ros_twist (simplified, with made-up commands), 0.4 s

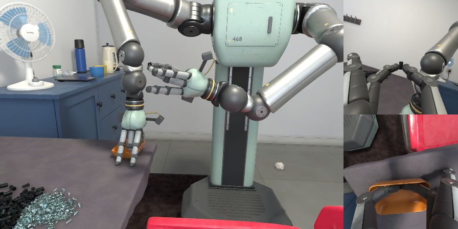R 411 -402 4, 4 0 -100, 99 -10 4, 1, tips 0 -11 128, 23 93 137, 0 8 130, -23 91 139. L 499 -322 284, 17 -92 36, -97 -10 21, 6, tips 0 13 145, 23 -93 137, 0 -11 146, -23 -94 136. Camera 1146 -211 334, -96 -9 -26, -10 100 0

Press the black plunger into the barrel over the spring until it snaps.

right_twist: {linear: {x: 0.002, y: -0.013, z: 0.068}, angular: {x: -0.02, y: -0.10, z: 0.36}}
right_gripper: {position: 0.000}
right_thumb: {thumb_x: 0.000, thumb_y: 0.000, thumb_z: 0.000}
right_index: {index_x: 0.000, index_y: 0.003, index_z: -0.002}
right_middle: {middle_x: 0.000, middle_y: 0.002, middle_z: 0.003}
right_ring: {ring_x: 0.000, ring_y: 0.000, ring_z: 0.000}
left_twist: {linear: {x: 0.001, y: -0.001, z: -0.001}, angular: {x: 0.00, y: 0.00, z: 0.00}}
left_gripper: {position: 0.000}
left_thumb: {thumb_x: 0.000, thumb_y: 0.000, thumb_z: 0.000}
left_index: {index_x: 0.000, index_y: 0.000, index_z: 0.000}
left_middle: {middle_x: 0.000, middle_y: 0.000, middle_z: 0.000}
left_ring: {ring_x: 0.000, ring_y: 0.000, ring_z: 0.000}
